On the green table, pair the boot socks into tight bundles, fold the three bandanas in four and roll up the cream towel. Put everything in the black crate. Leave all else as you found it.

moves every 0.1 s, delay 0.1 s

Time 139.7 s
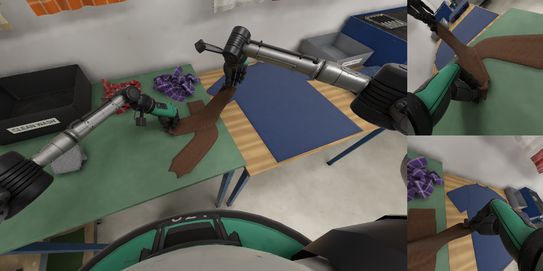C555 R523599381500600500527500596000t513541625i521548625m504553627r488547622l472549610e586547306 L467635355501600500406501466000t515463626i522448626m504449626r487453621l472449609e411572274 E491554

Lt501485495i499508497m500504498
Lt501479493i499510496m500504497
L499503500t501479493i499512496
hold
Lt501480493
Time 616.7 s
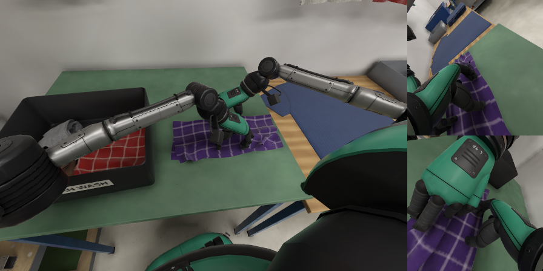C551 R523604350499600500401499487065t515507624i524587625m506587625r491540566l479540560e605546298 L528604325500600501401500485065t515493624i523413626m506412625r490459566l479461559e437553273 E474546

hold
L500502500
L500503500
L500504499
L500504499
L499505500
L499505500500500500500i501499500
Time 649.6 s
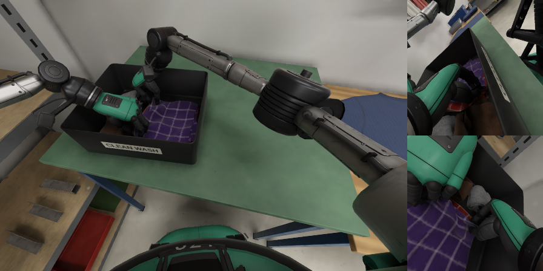C555 R455599356514599498402514513000t515532625i523547625m505547625r490543556l478542551e538548304 L451598322514599500401514504000t515460623i523445625m506445625r489457556l478458551e380541255 E494549

R497499500t500493499i501516500m501519500r500499506l501498507e497492502 L497499500t500514501i500488500m500487500r501502508
R497499500t500490500i500517500m500518500r500499505e497493502 L497499500t500514502i500489501m500488501
R497499500t500493501i500511500l500499504e497495501 L497499500i500494500r500501505l500500502
R497499500m500504500r500500502l500500502e497495501 L497499500t500503500m500498500l500500502
R496498500r500500502e495495500 L497499501r500500502
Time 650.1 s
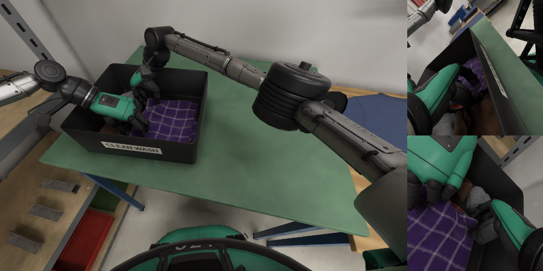C555 R454598356514599498402514513028t515525624i524567626m506569625r490541563l479539559e536545304 L450598322514599500401514504028t515475625i524432625m506431625r490460565l478460557e380541255 E494549

R496499500r500500502e495495500 L497499500r500500501l500500502
R497499500r500500502e496495501 L497499500
R498500500e497496501 L497499500
R497498501r500499501e495495500 L497498501l501501501
R495495500e494493500 L496495500
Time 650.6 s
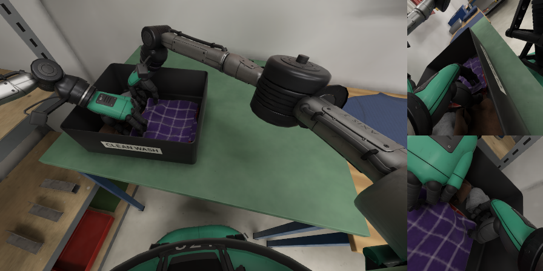C555 R452598356514599498402514513028t515525625i524568626m506569625r490541565l478539560e535542304 L448598323514599500401514504028t515475624i524432625m506432625r490460566l478460559e380541254 E494549

R494492500e492492500 L494492500
R493490500e491491499 L493490500
R493489501e489491498 L492489501
R492489500e489492498 L493490501
R493488501 L493489501
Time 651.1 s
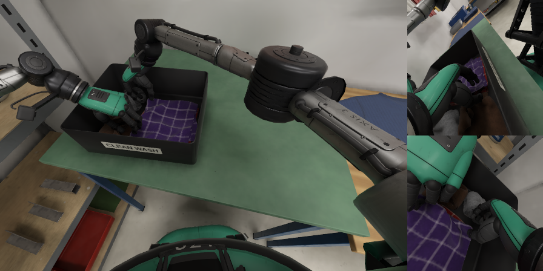C555 R449594357514599498402514513028t515525625i524568626m506569625r490540566l478539560e531538304 L445594323514599500401514504028t515475624i524432625m506432625r490460566l479461560e379540253 E494549

R496482501500501501500 L495483500499501502500
R499474500500501504500 L498474500500501504500e499488502
R503467500501500506500e520486508 L503467500500500506500
R506464499501500507500e525484509 L506464499500500507500
R509459498501500507500e528483508 L510459498500500507500
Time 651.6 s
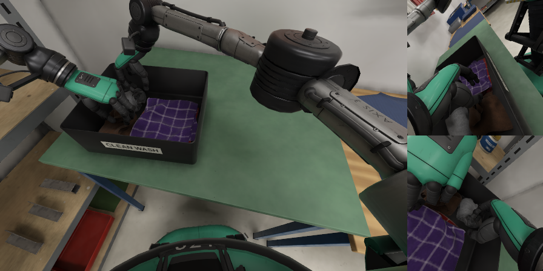C555 R448582357508600499401508513028t515525625i524568626m506569625r490540566l479539560e533534305 L444582323508600499400508504028t515475624i524432625m506432625r490460566l479461560e378535253 E494549

R511460497500500507500e528487507 L511459498500500507500
R508471499 L509471499
R504488500500500502500 L504489500500500502500
L500499500
hold
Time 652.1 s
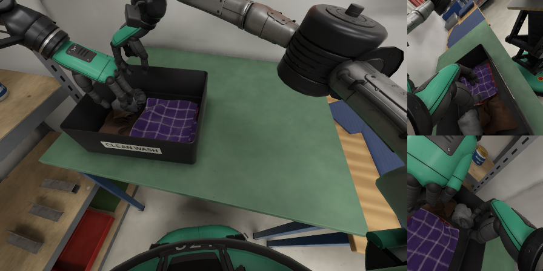C555 R451569357500600500401500514028t515525625i524568626m506569625r490540566l479539560e542528308 L447569323500600500400500505028t515475624i524432625m506432625r490460566l479461560e379530257 E494549

hold
hold
hold
hold
B500500499
B502499490
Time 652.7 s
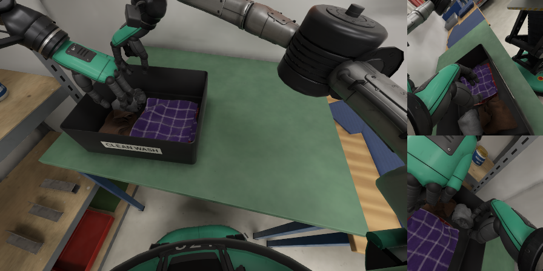C555 R451569357500600500401500514028t515525625i524568626m506569625r490540566l479539560e543528308 L447569323500600500400500505028t515475624i524432625m506432625r490460566l479461560e380530257 E494549

B505499474
B509498455
B512497442
B513495434
B513496434
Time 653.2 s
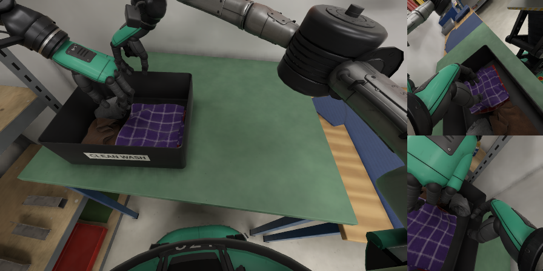C555 R451569357501600500401500514028t515525625i524568626m506569625r490540566l479539560e543528308 L447569323501600500400501505028t515475624i524432625m506432625r490460566l479461560e380530257 E494549

B512496440
B509498454
B505498471
hold
hold
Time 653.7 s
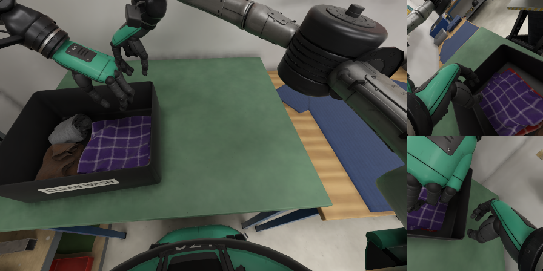C555 R451569356500600500401500514028t515525625i524568626m506569625r490540566l479539560e542528307 L447569323500600499400500505028t515475624i524432625m506432625r490460566l479461560e379530256 E494549

hold
hold
hold
E500499
E502484
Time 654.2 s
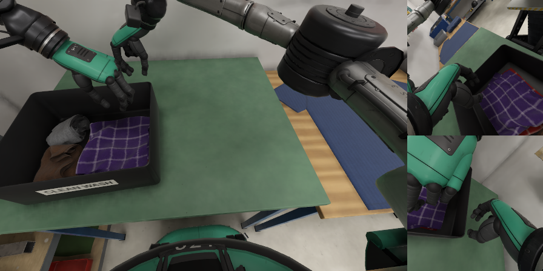C555 R451569357500600500401500514028t515525625i524568626m506569625r490540566l479539560e543528307 L447569323500600500400500505028t515475624i524432625m506432625r490460566l479461560e380530257 E494549

E506456
E511421
E516392
E518378
E517384
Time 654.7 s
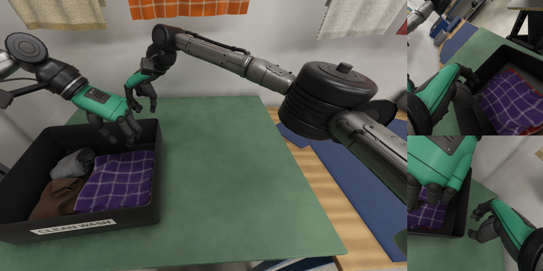C541 R455574355500600500401500517028t515525625i524568626m506569625r490540566l479539560e545533302 L450574321500600500400500508028t515475624i524432625m506432625r490460566l479461560e381535257 E496535

E513408
hold
hold
hold
hold
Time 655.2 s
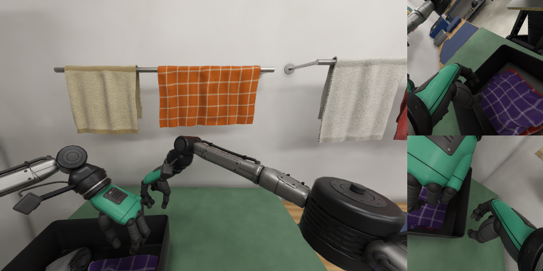C515 R463584354500600500403500523028t515525625i524568626m506569625r490540566l479539560e550543296 L456584321500600500401500514028t515475624i524432625m506432625r490460566l479461560e383545261 E500509

hold
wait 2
R500498499 L500498500
R500493499e497504498 L500493499e502504500
R500484499e493504495 L500485499e504504500
R500476499501500500500e489498492 L500477499501500500500e506500500
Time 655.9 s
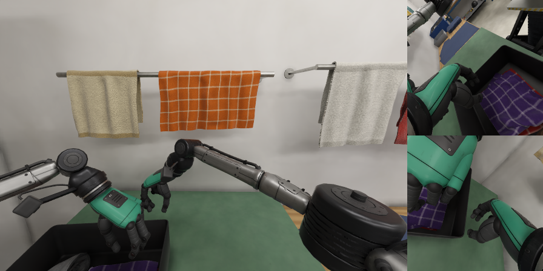C515 R463584354500600500403500523028t515525625i524568626m506569625r490540566l479539560e550545296 L456584321500600500401500515028t515475624i524432625m506432625r490460566l479461560e383548262 E500509

R500472499e487491491 L500472499e507495501
R500471499e487486491 L500471499e508493501
R500475500e488484492 L500475499e507491501
R500479500e490483493 L500479500e507490501
R500481500e490483493 L500480501e507489501
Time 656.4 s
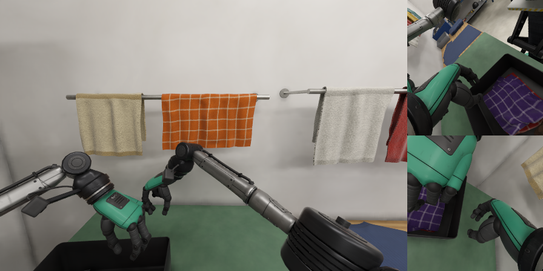C512 R463583359500600501403500523028t515525625i524568626m506569625r490540566l479539560e544553297 L456583326501600501401501514028t515475624i524432625m506432625r490460566l479461560e386558267 E500509

R500480500e490482493 L500479501e508489501
R500480500e488482493 L500479500e508491501
R500484500499500500500e489484492 L500484499e509493500
R500491500e490490493 L501491500499500500500e509498500
Re494497496 Le507503501
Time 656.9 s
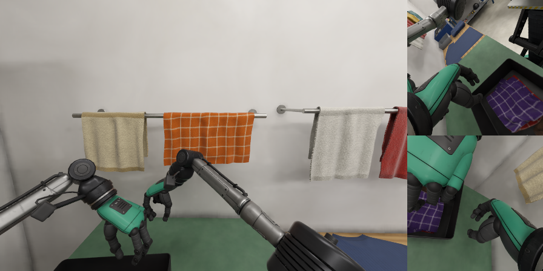C510 R463586363500600500403500523028t515525625i524568626m506569625r490540566l479539560e539557297 L456586330501600500401500514028t515475624i524432625m506432625r490460566l479461560e390566271 E500509

hold
hold
hold
hold
hold
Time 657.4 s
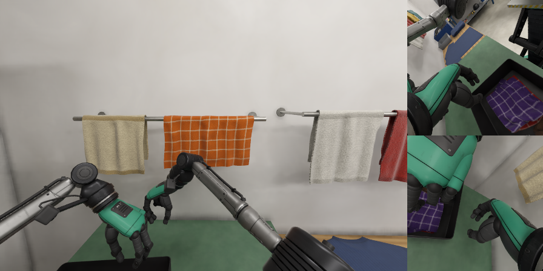C510 R463588363500600500403500523028t515525625i524568626m506569625r490540566l479539560e537558296 L456588330501600500401501514028t515475624i524432625m506432625r490460566l479461560e392568271 E500509

B505500498
B513499496
B520499495
B520499495
B514499497
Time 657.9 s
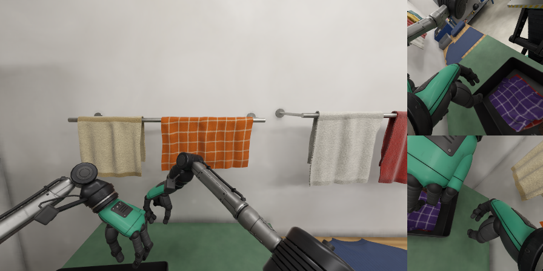C510 R463587363500600500403500523028t515525625i524568626m506569625r490540566l479539560e537558296 L456587330501600500401501514028t515475624i524432625m506432625r490460566l479461560e391568270 E500509

hold
hold
hold
hold
hold
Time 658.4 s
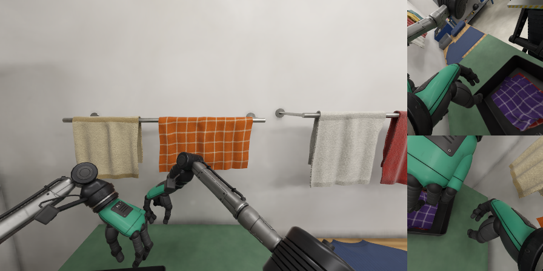C510 R463587364500600500403500523028t515525625i524568626m506569625r490540566l479539560e537558298 L456587330501600500401501514028t515475624i524432625m506432625r490460566l479461560e392569273 E500509

hold
hold
hold
hold
hold
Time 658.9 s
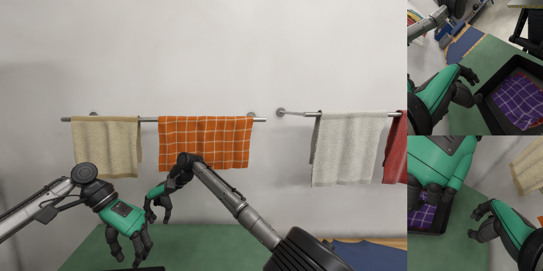C510 R463587363500600500403500523028t515525625i524568626m506569625r490540566l479539560e537558296 L456588330501600500401501514028t515475624i524432625m506432625r490460566l479461560e392568271 E500509

hold
Le503505501
Le506511501
Rt500499500i500501500 Lt500502500i500498500m500498500e508514502
R506498498501501502500t500494500i500507500m500506501 L499498499500497499500t500508500i500492500m500492500
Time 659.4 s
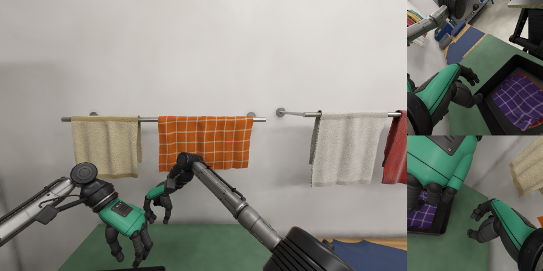C510 R463587363500600500403500523028t515525625i524568626m506569625r490540566l479539560e537558296 L456588330501600500401501514028t515475624i524432625m506432625r490460566l479461560e393570271 E500509

R514497495501502505500t500488500i500512500m500512501e529516503 L498497500500494498500t500513500i500487500m500487500
R525496492502503508500t500486500i500514500m500514500e546525501 L497495500500490497500t500514500i500487500m500487500
R532495489502504510500 L497494500500487495500t500509500
R538494488503505513500 L497493500500485493500i500496500
R540493486504505514500 L496492500501484492500
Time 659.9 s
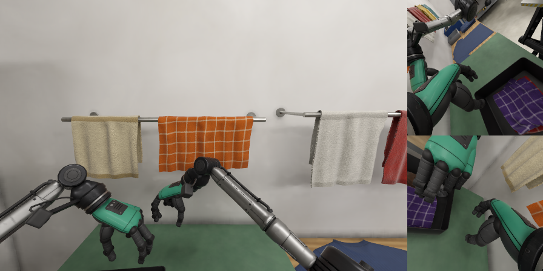C510 R473585360488599504405488528058t515511625i524583626m506583625r490540566l479539560e552567297 L455586330507600500400507499058t515490624i524417625m506417625r490460566l479461560e391572268 E500509

R540492486505506514500 L495491500501483492500
R540492486505506514500 L495491500502483491500
R539492488505507514500 L497491500502484490500
R538492490505507514500 L498492500503485490500
R535492492505508513500 L499492501504485489500
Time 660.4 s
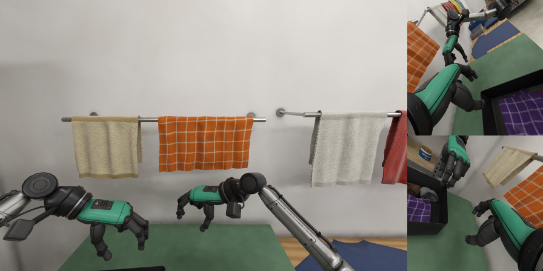C510 R492581355466593516415462536059t515510625i524584626m506584625r490540566l479539560e577583286 L454581331521597507407522471059t515491624i524416625m506416625r490460566l479461560e384572257 E500509

R533493492505509512500 L500492502505485489500
R529494493505509512500 L501493503505485489500
R527494494506509511500 L502493504506486489500e492499476
R525495494506510510500 L502494505507487488500
R524494494506510510500 L503494506508487488500
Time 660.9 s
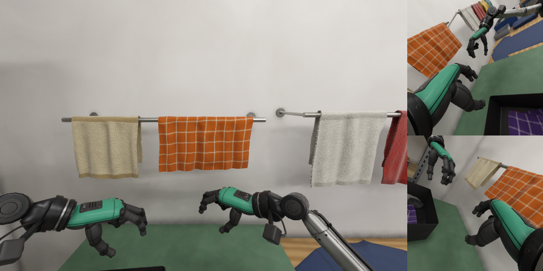C510 R508577352451581531431442543059t515510625i524584626m506584625r490540566l479539560e590593271 L454577333536591523423542452060t515491624i524416625m506416625r490460566l479461560e378571245 E500509

R523495494507510509500 L503495506508487489500
R522495495507510509500 L504495507509487489500
R520495495507510509500 L504495508510487489500
R518495496508510509500 L504495509510488489500
R516495496509510509500 L504495509511489490500
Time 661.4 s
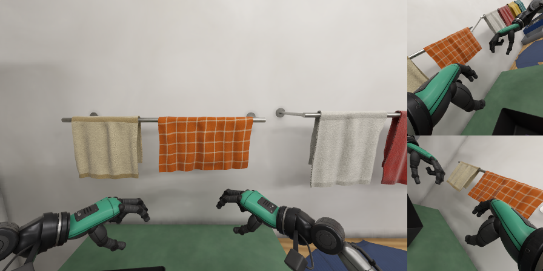C510 R519574350446568550451427546059t515510625i524584626m506584625r490540566l479539560e597599255 L456574338545577545446564445060t515491624i524416625m506416625r490460566l479461560e377572236 E500509

R515495496509510509500 L504495509512489490500
R514494497510510508500 L505495510513490490500
R513494497511509508500 L504494511514490490500
R512494499512509508500 L504495511515491491500
R511494501512509508500 L504495511515491492500
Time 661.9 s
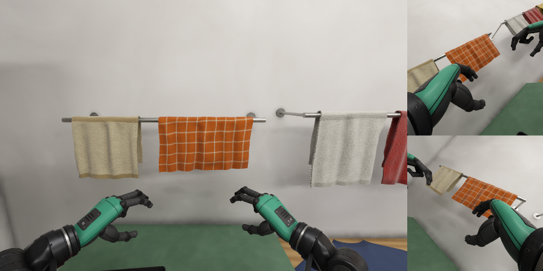C510 R526571349447549569470413539059t515510625i524584626m506584625r490540566l479539560e595606242 L458571344547556568468583453060t515491624i524416625m506416625r490460566l479461560e384586232 E500509

R510494504513509507500 L503496512515491492500
R509494506513509507500 L503496514515491492500
R509495508514509507500 L504497514516491493500
R509495509514509507500 L505496514516491493500
R508495511514510506500 L505497514516491493500
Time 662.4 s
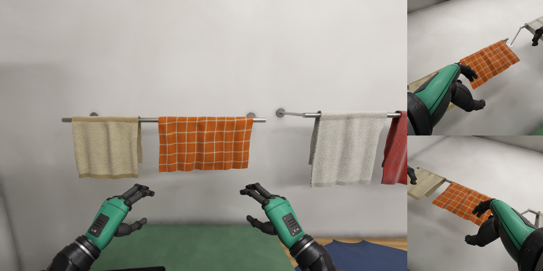C510 R532567352455525586487403521059t515510625i524584626m506584625r490540566l479539560e592609237 L460568351540529587486596474060t515491624i524416625m506416625r490460566l479461560e402605232 E500509

R508495512514510506500 L504497514516491493500
R507495513514510506500 L504497515516491494500
R506495514514510506500 L504497515515491494500
R505494515515510505500 L505497516516491495500e530510517
R505495516515510505500 L505497516516491495500e529507520
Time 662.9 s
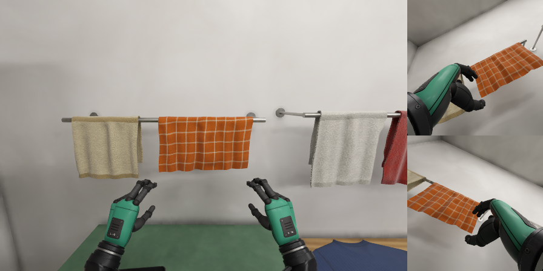C510 R536563359470498595499400498059t515510625i524584626m506584625r490540566l479539560e590609241 L462565358528500596499600500060t515491624i524416625m506416625r490460566l479461560e418613237 E500509

R504496515514509505500 L505498515515491496500e524503521
R503496514512508504500 L503497513513492496500e519500520
R501496511509507503500 L502499510510494497500e515499517
R501497508507505502500 L502499507507496498500
L501499504504498499500
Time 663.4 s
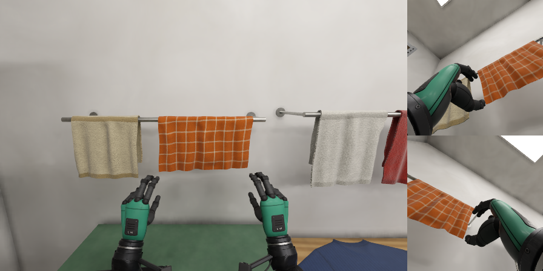C510 R538560365484476596504403477059t515510625i524584626m506584625r490540566l479539560e582610251 L463563365514477596503597523060t515491624i524416625m506416625r490460566l479461560e429615247 E500509

R500499501501501500500 L501499502502499500500
L500499500
hold
hold
R501500505503500500500 L500500505502500500500
